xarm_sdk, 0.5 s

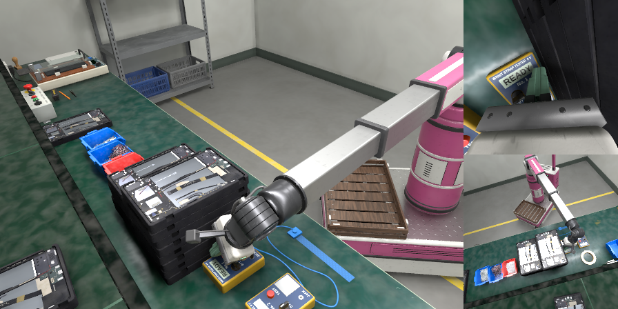R 747 858 60, 53 -22 -82, 44 -76 48, 0. Camera 579 1409 715, 17 -81 -56, -98 -16 -8
arm.set_servo_cartesian([746.8, 858.2, 60.2, 149.5, -17.5, 40.1])
arm.set_gripper_position(0)

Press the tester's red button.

arm.set_servo_cartesian([746.1, 858.1, 63.6, 149.4, -17.6, 40.1])
